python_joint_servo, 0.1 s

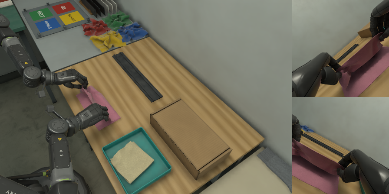R joints 41 41 -81 121 -19 -63 94, 444 -64 67, 46 26 -85, 87 4 49, 0, tips 16 47 121, 21 57 125, 4 55 124, -13 52 122, -28 54 110. L joints 66 49 -109 123 -19 -65 102, 445 120 67, 49 -12 -87, -84 21 -50, 0, tips 10 -49 120, 18 -53 125, 4 -57 126, -13 -48 122, -27 -51 109. Torso joints 368. Base. Camera 298 -649 841, 36 55 -76, 84 -54 0
right.servo_j([0.722, 0.724, -1.409, 2.104, -0.334, -1.106, 1.648])
right.gripper.move(0.000)
right.move_thumb(0.016, 0.047, 0.121)
right.move_index(0.021, 0.057, 0.125)
right.move_middle(0.004, 0.055, 0.124)
right.move_ring(-0.013, 0.052, 0.122)
right.move_little(-0.028, 0.054, 0.110)
left.servo_j([1.159, 0.848, -1.907, 2.151, -0.331, -1.126, 1.782])
left.gripper.move(0.000)
left.move_thumb(0.010, -0.049, 0.120)
left.move_index(0.018, -0.053, 0.125)
left.move_middle(0.004, -0.057, 0.126)
left.move_ring(-0.013, -0.048, 0.122)
left.move_little(-0.027, -0.051, 0.109)
torso.move(0.368)
base.move(0.000, 0.000, 0.000)

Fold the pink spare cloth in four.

right.servo_j([0.723, 0.725, -1.408, 2.102, -0.333, -1.103, 1.648])
right.move_thumb(0.017, 0.058, 0.116)
right.move_index(0.020, 0.045, 0.120)
right.move_middle(0.004, 0.052, 0.123)
left.servo_j([1.160, 0.846, -1.904, 2.145, -0.329, -1.122, 1.783])
left.move_thumb(0.019, -0.070, 0.110)
left.move_index(0.020, -0.036, 0.117)
left.move_middle(0.005, -0.046, 0.121)
